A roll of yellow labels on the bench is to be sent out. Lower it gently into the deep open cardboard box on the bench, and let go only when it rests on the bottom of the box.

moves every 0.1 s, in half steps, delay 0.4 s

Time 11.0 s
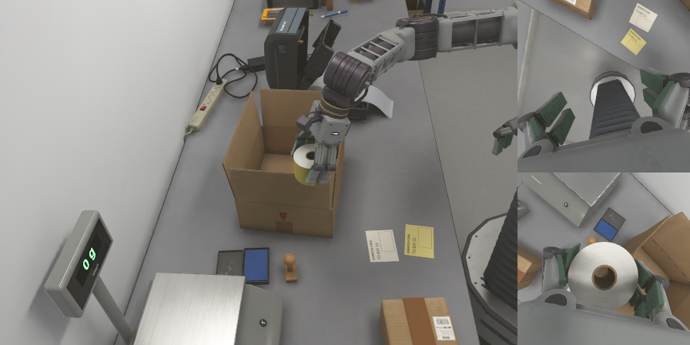C544 R507689452464593490474501597083e587662535 L618677424501600500438500578112e704632374

R473494605500524500500
R471494604500524500500
R471496604500524500500
R471496604500524500500
R473498603500524500500
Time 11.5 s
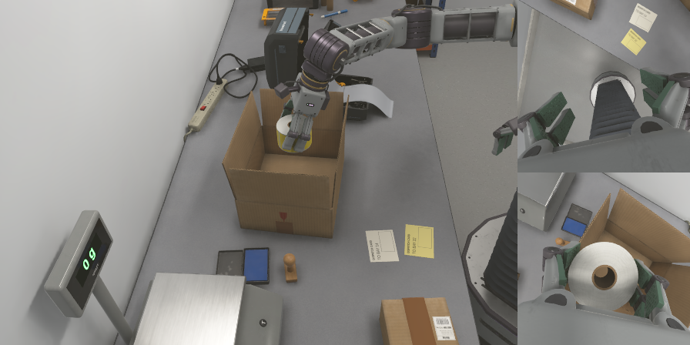C544 R499688481462593499497500600083e587663551 L618677424501600500438500578112e704632374

R474502601500522500500
R476516587502516500500
R481530570502510500500
R493532541500506500500
R499524516
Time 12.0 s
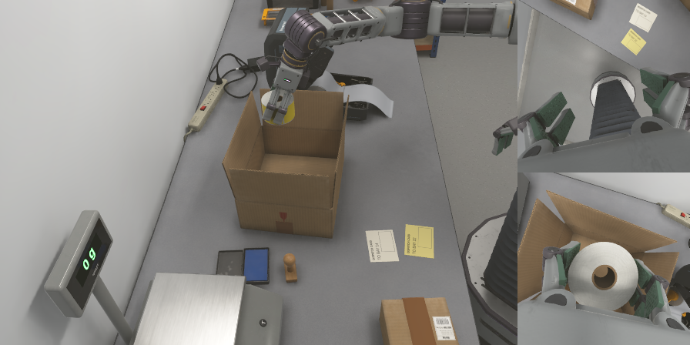C544 R490689510463593507520501598083e589663563 L618677424501600500438500578112e704632374

R504510501
R504498499
hold
hold
hold
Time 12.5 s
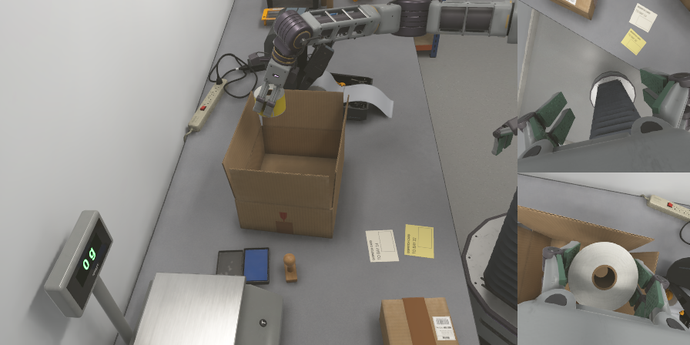C544 R485696526464593510529500596083e591665568 L617677424501600500438500578112e704632374

hold
R505494497
R503496494
hold
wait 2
R504494499
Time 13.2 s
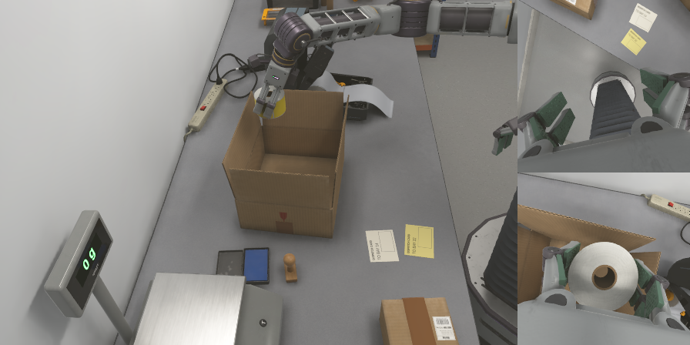C544 R485697526464593510529500596083e591665568 L617677424501600500438500578112e704632374

Re497490493
R504492499e499480494 Le493504503
Re499478494
Re499480494
Re501480496
R504494503e499482494
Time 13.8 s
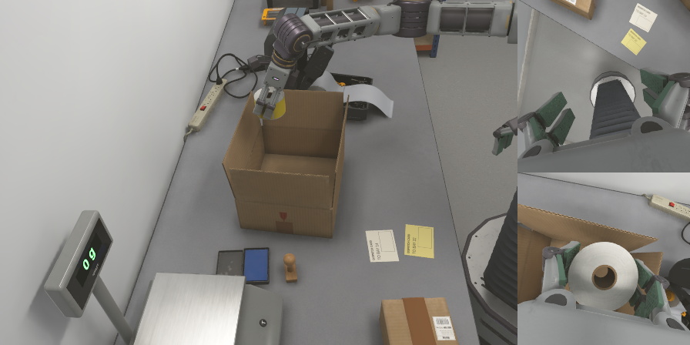C544 R485697525464593510529500596083e591664568 L618677424501600500438500578112e704632374

Re497480491
Re496482489
Re499480492
Re499482492
R504492501502500502500e499478492
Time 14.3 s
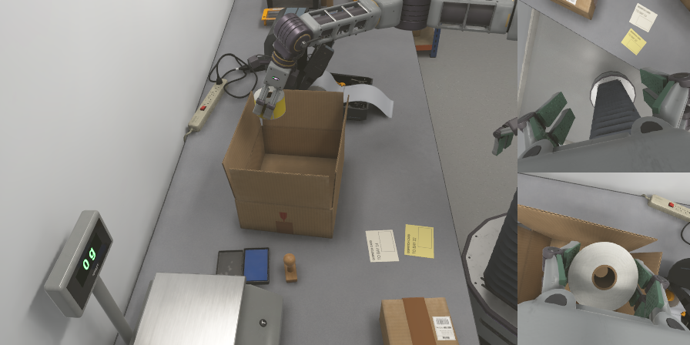C544 R485697525464593510529500596083e591659569 L618677424501600500438500578112e704632374

R504492501e498480489
R504492501500500500500e498482487
Re498482487
Re498482487
Re500480488
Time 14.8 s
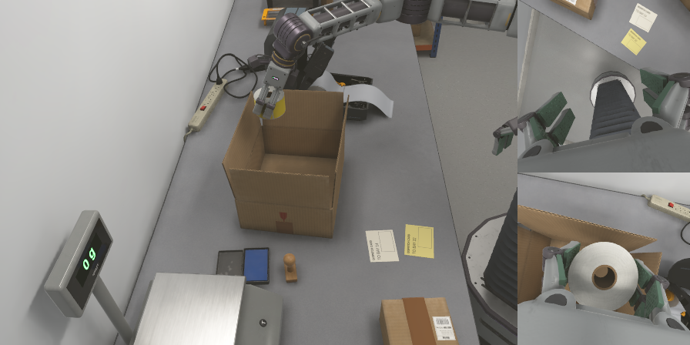C544 R485697525464593511529500596083e592653570 L617677424501600500438500578112e704632374

Re502478488
R506492501e500480488
Re499480486
R504492501e497478481
Re499478482
